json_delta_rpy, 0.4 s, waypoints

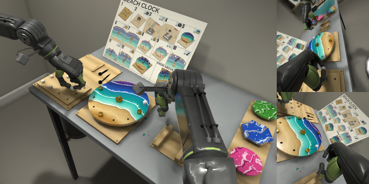R 557 -48 78, 0 0 -100, 52 86 0, 8, tips 18 30 106, 18 64 108, 6 43 74, -10 40 66, -22 39 60. L 376 211 65, 0 1 -100, -69 72 1, 1, tips 18 -34 106, 19 -58 107, 6 -44 67, -10 -40 60, -21 -40 54. Base. Camera 204 -349 571, 48 56 -68, 79 -61 6

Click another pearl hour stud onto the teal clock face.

{"right": {"position": {"x": 3.6, "y": 71.9, "z": -7.3}, "rotation": {"roll": 0.0, "pitch": -0.1, "yaw": -0.1}, "grip": 0.09, "thumb": {"thumb_x": 0.0, "thumb_y": -0.6, "thumb_z": 0.2}, "index": {"index_x": 0.0, "index_y": 0.3, "index_z": 0.2}, "middle": {"middle_x": 0.0, "middle_y": 0.1, "middle_z": 0.5}, "ring": {"ring_x": 0.0, "ring_y": 0.0, "ring_z": 0.4}, "little": {"little_x": 0.4, "little_y": -0.6, "little_z": -0.4}}, "left": {"position": {"x": 53.3, "y": -50.2, "z": -4.1}, "rotation": {"roll": -0.1, "pitch": 0.0, "yaw": -0.5}, "grip": 0.00, "thumb": {"thumb_x": 0.3, "thumb_y": -3.8, "thumb_z": -1.7}, "index": {"index_x": 0.2, "index_y": 4.8, "index_z": -2.0}, "middle": {"middle_x": 0.0, "middle_y": 0.0, "middle_z": -3.0}, "ring": {"ring_x": 0.0, "ring_y": -1.0, "ring_z": -3.0}, "little": {"little_x": 0.0, "little_y": -1.0, "little_z": -2.0}}}
